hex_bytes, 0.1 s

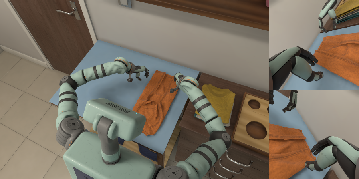R 142 1053 721, -9 98 17, -7 -18 98, 29, tips 13 19 105, 18 60 105, 4 60 105. L -50 1038 765, 13 99 -5, -84 9 -54, 28, tips 13 -19 104, 18 -60 106, 3 -60 105. Base. Camera 1125, -8 83 55, 100 10 0

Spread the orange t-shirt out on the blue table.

8467A57D77CE80F750A4F8008008008008008008008008007E879D8087D57F185AA70800800800800800800800800800800800800
